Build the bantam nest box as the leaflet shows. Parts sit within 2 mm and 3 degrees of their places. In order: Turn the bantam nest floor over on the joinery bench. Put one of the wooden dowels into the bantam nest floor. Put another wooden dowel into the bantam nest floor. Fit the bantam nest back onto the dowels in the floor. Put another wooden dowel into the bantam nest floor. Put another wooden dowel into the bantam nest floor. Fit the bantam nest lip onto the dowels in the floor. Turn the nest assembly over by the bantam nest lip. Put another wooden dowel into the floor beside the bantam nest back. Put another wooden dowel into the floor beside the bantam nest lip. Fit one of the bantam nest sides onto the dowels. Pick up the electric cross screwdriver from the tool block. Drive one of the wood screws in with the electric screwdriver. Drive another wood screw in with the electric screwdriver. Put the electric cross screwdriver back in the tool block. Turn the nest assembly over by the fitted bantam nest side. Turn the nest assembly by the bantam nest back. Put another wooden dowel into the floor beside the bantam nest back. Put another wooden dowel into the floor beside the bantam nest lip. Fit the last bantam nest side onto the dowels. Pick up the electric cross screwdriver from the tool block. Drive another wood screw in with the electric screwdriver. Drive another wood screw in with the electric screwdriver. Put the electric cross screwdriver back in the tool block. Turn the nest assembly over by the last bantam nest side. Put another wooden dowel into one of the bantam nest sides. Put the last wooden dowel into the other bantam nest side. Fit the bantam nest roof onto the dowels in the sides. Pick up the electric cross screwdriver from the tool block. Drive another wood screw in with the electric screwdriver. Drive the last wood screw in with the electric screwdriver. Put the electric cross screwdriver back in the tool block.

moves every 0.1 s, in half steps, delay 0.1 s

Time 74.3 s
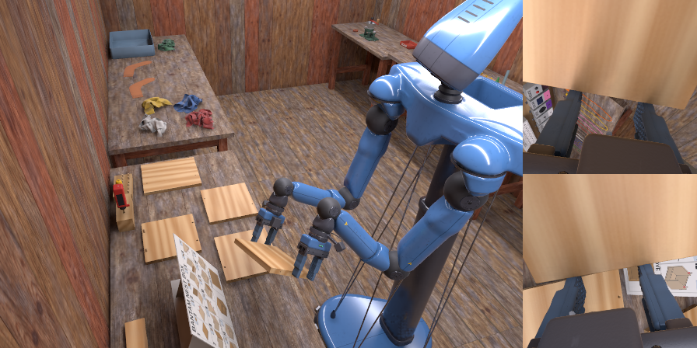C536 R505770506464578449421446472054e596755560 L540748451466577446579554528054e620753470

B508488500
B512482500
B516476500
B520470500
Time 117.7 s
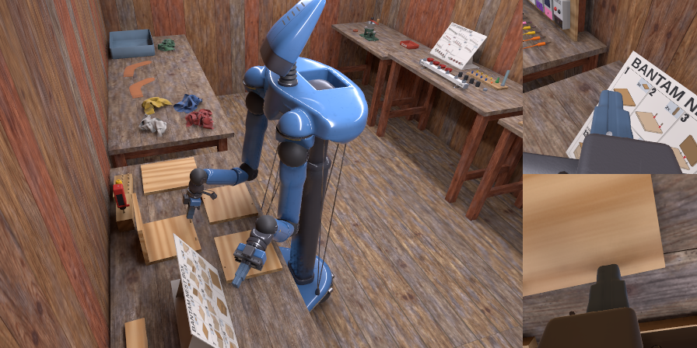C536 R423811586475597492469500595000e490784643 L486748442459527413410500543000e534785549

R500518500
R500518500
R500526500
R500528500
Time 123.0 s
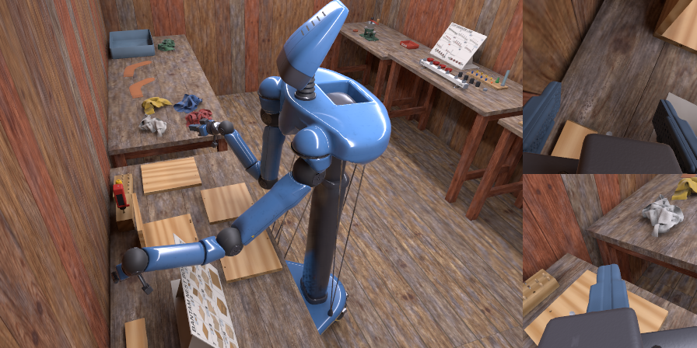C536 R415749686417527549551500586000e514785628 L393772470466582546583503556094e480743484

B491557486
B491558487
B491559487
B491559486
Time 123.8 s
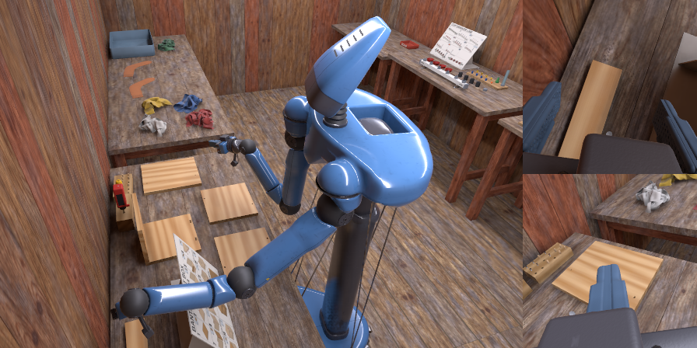C536 R445749648421527556558500582000e539785583 L405772436470582549588503548094e492743442

B492550488
B493547489
B493543490
B494538491
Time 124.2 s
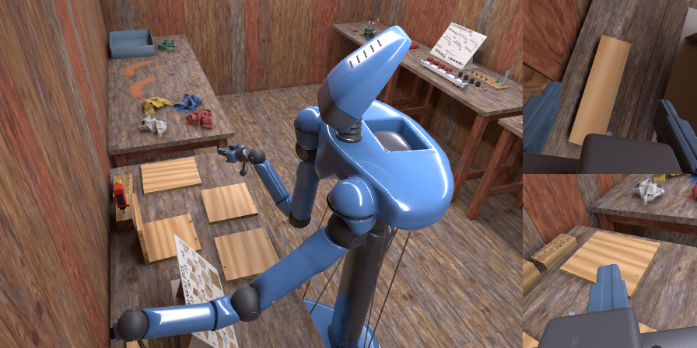C536 R457749631423527558561500580000e548785562 L409772420472582550589503545094e496743423

B495534492
B496529493
B496523494
B497517496
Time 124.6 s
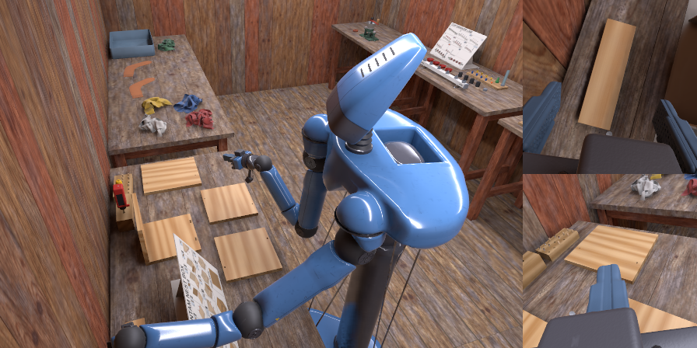C536 R465748619425527560563500578000e555785546 L411772410474582551590502543094e499743408

B498511498
B499505499
hold
hold
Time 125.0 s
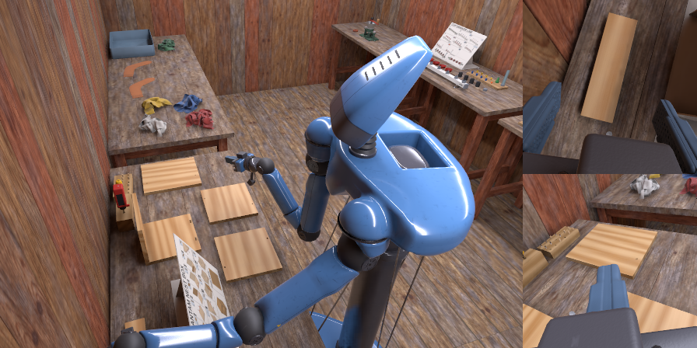C536 R466749617425527561563500578000e556785543 L412772408474582551591503542094e500743406

hold
hold
hold
R502500498 L500502498
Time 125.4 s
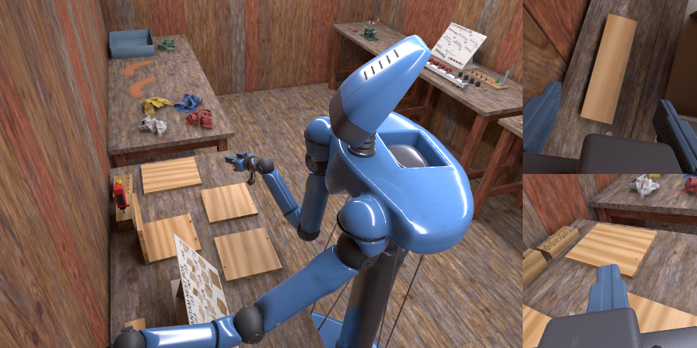C536 R466749618425527561563500578000e556785543 L412772408474582551591503542094e500743406

R500512500e500514500 L500512500e500514500
R500530502e498532500 L500528502e500532500
R500544502e500542500 L500544502e500544500
R500548500e504542498 L500548500e500544500
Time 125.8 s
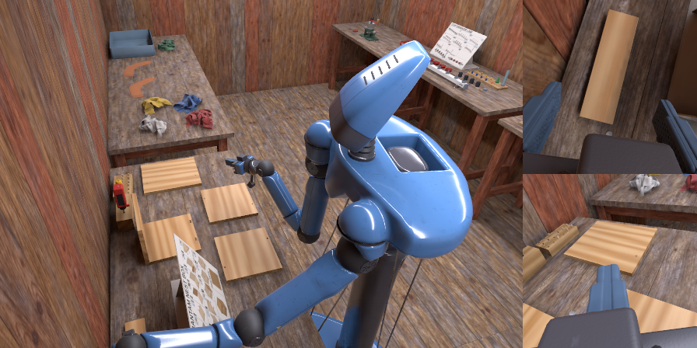C536 R466755618425527561563500578000e556791543 L412778408474582551591503542094e500749406

R500544498e504540498 L500544500e500542500
R500534498e498540502 L500534500e500538500
R500518500e494528505 L500518500e498526500
hold
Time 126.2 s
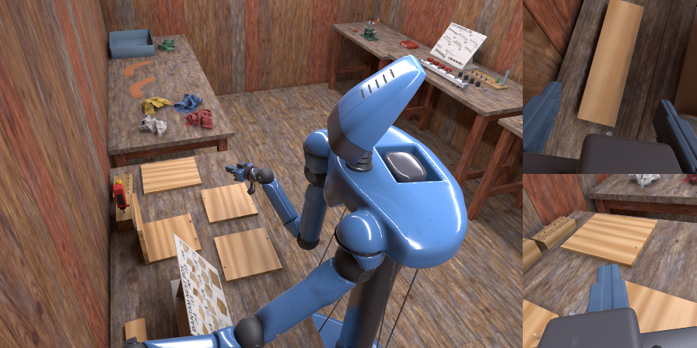C536 R466763617425527561563500578000e556799543 L411786408474582551590502542094e500757406

hold
L502500500
R502502500
hold
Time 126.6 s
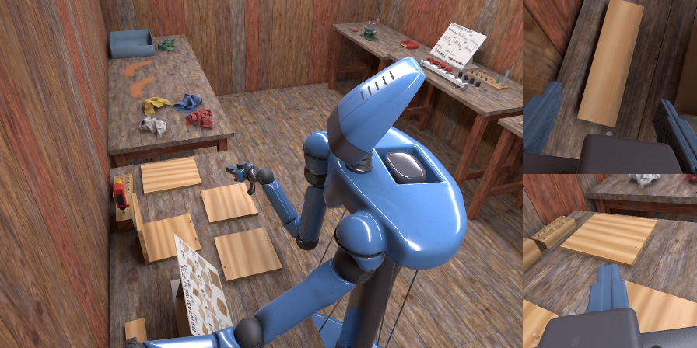C536 R466763618425527561563500578000e556799543 L412786408474582551591503542094e500757406

L500512498
L498532496
L498546496
L497552494500502500500
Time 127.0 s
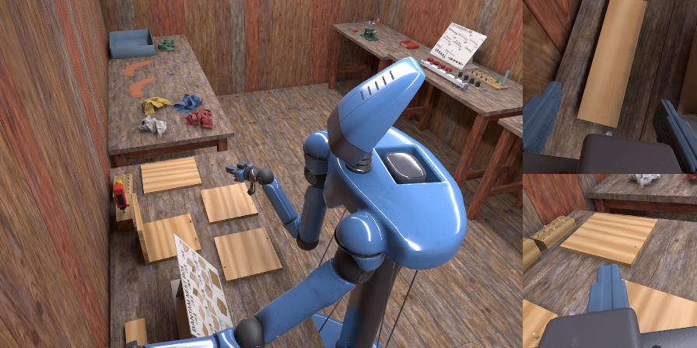C536 R466763618425527561563500578000e556799543 L411791407474582551591502542094e500757406

L497548494
L498538496
L498526498
hold
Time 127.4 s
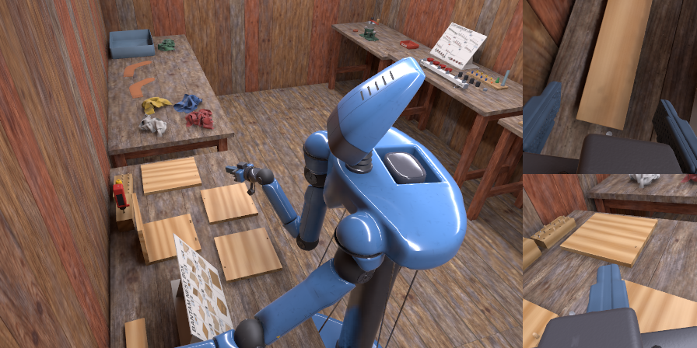C536 R466763618425527561563500578000e556799543 L411801406474582551591502542094e500757405

hold
L500502500
L500522500
L500540498
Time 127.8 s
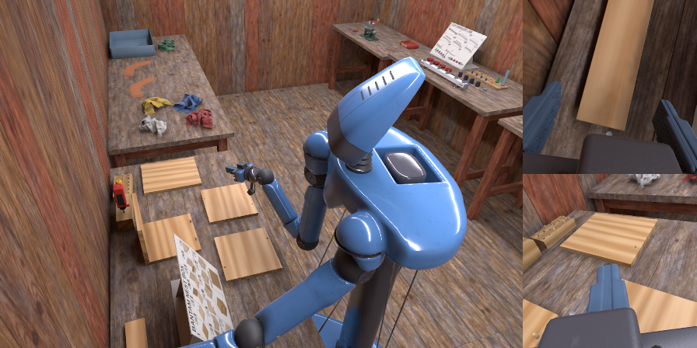C536 R466763618425527561563500578000e556799543 L410803406474582551591502542094e500757405

L500548496
L500546498
L502542500
L502538500
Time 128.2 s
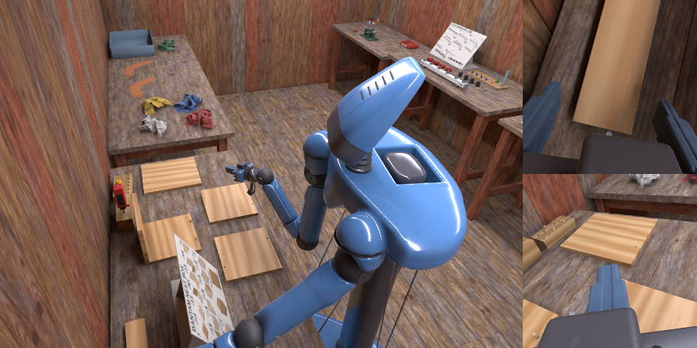C536 R466763618425527561563500578000e556799543 L410814406474582551591502542094e499756405

L500534500
L500530500
L500518500
hold
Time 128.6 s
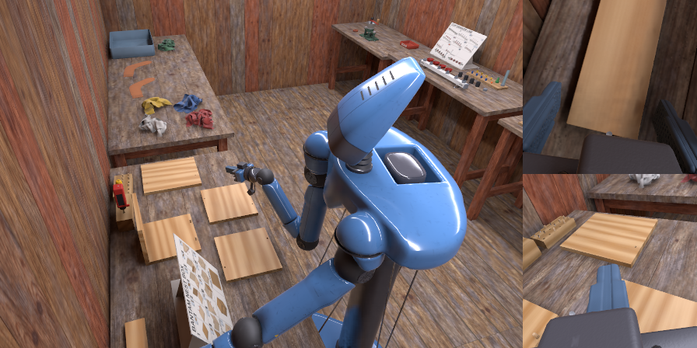C536 R466763618425527561563500578000e556799543 L411820406474582551591502542094e498753404

hold
L500498500500500500460
L500500500500500500460
L500500500500500500460
hold
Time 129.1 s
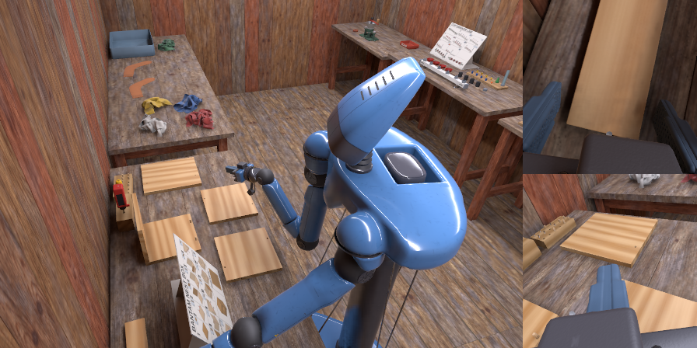C536 R466763618425527561563500578000e556799543 L410820406474582551591503542094e498753404

hold
hold
L500498500500500500460
L500498500500500500460
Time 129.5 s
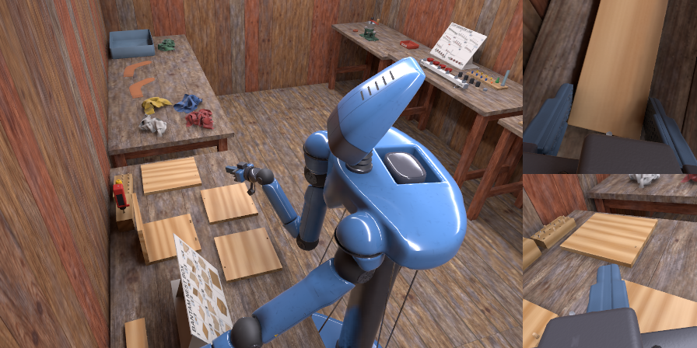C536 R466763618425527561563500578000e556799543 L411820406474582551591502542070e498753404

L500498500500500500490
L500498500500500502490
L500498500502500502490
hold
